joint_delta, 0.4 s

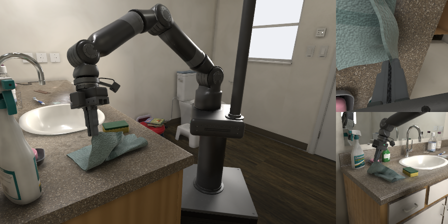R joints -38 48 29 73 -3 54 -10, 413 633 907, -19 30 -94, -90 32 29, 2. Camera 135 1127 1139, 12 -95 -30, -99 -13 2

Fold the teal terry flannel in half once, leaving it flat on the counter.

R623583577471593474392498
